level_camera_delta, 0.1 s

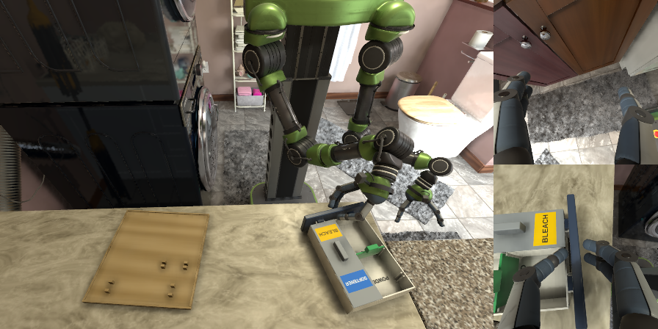R 267 581 401, -66 74 -14, -25 -4 97, 22, tips 0 -20 146, 12 19 147, -12 19 147. L 714 862 543, 8 79 -61, -90 32 29, 126, tips 0 75 145, 12 -74 147, -12 -74 147. Camera 1643, 0 70 71, 100 0 0

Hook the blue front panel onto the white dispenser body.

R500495500500500500501t500500500i500500500m500500500 L500500500500500500500
